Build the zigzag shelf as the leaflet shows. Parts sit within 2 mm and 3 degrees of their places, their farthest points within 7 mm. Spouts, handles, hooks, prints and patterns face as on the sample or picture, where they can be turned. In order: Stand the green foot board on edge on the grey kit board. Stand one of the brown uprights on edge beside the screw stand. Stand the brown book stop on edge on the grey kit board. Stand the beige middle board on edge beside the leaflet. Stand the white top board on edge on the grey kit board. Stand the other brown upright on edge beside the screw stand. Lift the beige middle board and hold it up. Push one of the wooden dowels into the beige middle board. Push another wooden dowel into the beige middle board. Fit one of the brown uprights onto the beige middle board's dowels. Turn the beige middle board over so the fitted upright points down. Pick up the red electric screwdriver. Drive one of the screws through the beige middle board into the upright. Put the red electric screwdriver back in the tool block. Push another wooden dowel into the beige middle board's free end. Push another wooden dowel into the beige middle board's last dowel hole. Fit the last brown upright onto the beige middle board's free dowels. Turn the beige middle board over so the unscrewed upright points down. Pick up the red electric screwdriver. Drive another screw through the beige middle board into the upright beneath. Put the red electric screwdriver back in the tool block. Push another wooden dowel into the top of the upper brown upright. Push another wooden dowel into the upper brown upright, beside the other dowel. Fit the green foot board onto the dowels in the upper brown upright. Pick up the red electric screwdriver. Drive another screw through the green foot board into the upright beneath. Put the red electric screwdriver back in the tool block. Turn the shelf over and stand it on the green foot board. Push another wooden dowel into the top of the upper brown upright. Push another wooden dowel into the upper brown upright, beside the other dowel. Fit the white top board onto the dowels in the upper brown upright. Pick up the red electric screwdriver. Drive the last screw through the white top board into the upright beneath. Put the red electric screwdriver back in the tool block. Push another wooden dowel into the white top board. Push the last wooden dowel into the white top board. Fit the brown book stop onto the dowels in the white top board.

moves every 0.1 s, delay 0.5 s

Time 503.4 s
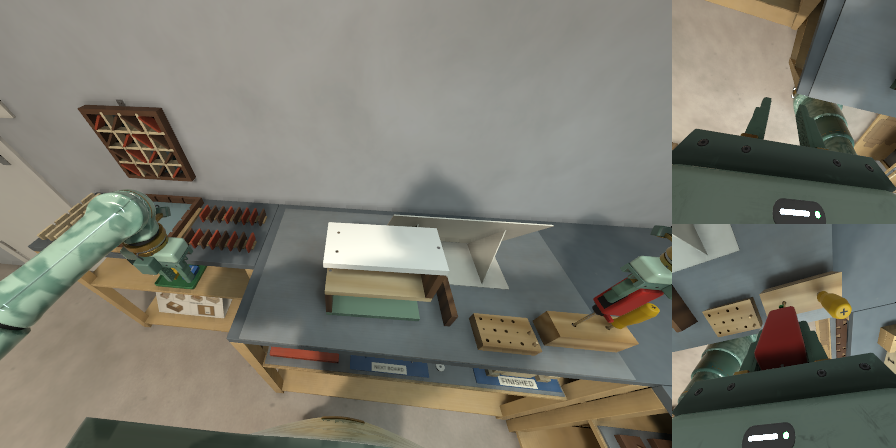C546 R662629316500600501600500491042e636547253 L408629326500600500600500493036e381583260 E505546

R500521500
R500516500
R500511500
R500506500
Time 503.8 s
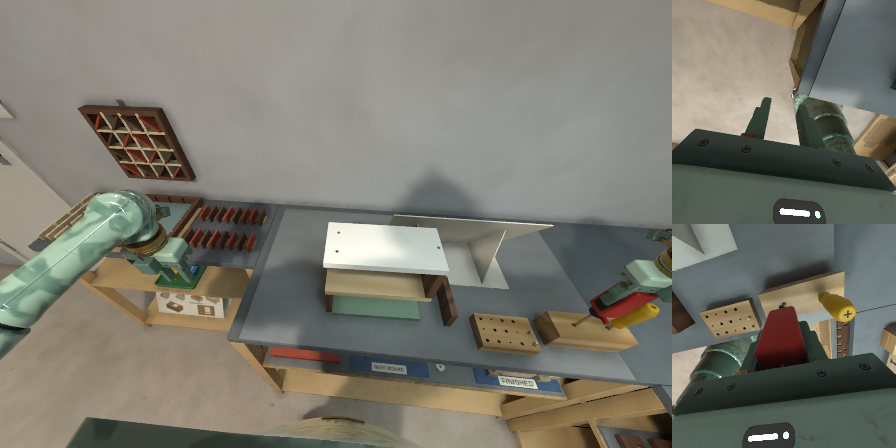C546 R662635316500600501600500491042e635550255 L408629326500600500600500493036e381583260 E505546

R500502500
hold
hold
R500500500501500500518
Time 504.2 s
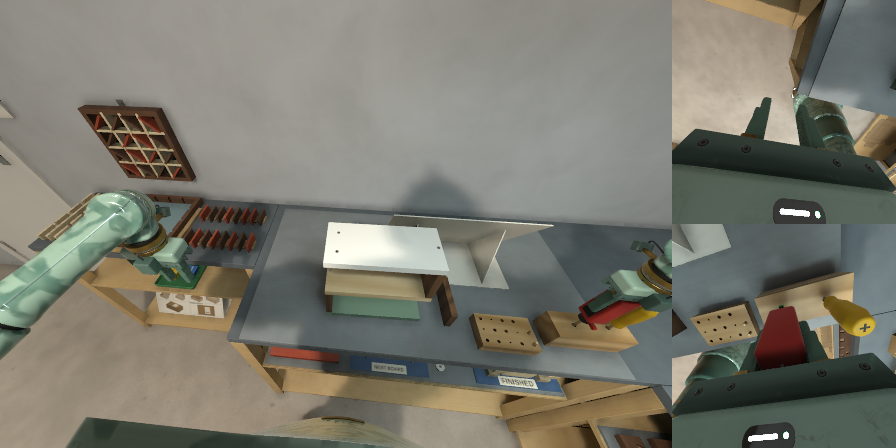C546 R662643316500600501600500491042e633554258 L408629326500600500600500493036e381583260 E505546

hold
hold
hold
hold
hold
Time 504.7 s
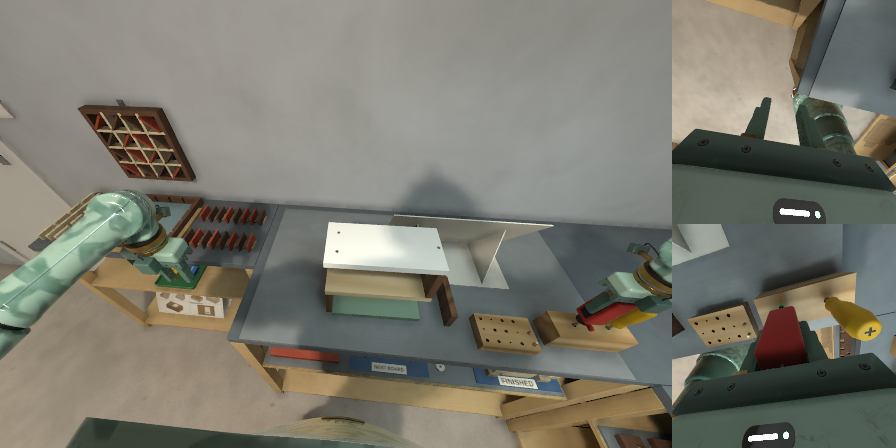C546 R662644316500600501600500491042e633554258 L408629326500600500600500493036e381583260 E505546

R500493499
R500486499
R500475499
R499466499
R496460499
